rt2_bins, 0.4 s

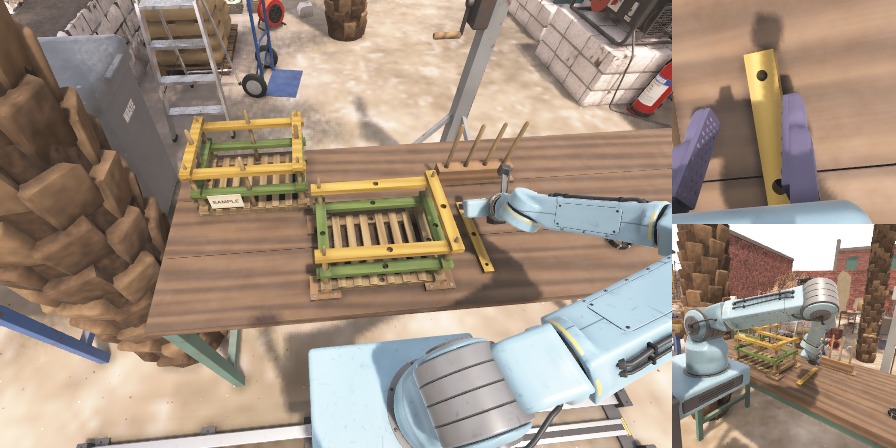R 528 -271 65, 67 1 -74, 1 -100 0, 44. Base. Head -6 54. Camera 12 177 756, 58 -6 -81, -10 -100 0

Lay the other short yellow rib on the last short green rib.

0 129 127 124 128 128 128 99 128 128 128 128 128
